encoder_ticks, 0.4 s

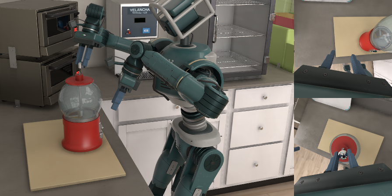R joints 105 18 -64 91 -90 101 40, 468 -7 1274, 33 24 -91, 56 -83 -2, 27. L joints 108 71 -76 127 -83 92 42, 396 258 1190, 41 -11 -91, -26 -97 0, 50. Torso joints 450. Base. Camera 692 1490 1672, -30 -89 -34, -95 31 2
3243,2258,1318,3084,1025,3196,2507,27,3278,2857,1180,3495,1100,3098,2531,50,450,0,0,2048

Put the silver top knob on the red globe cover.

3239,2247,1310,3069,1015,3187,2500,0,3278,2857,1180,3495,1100,3098,2531,50,450,0,0,2048
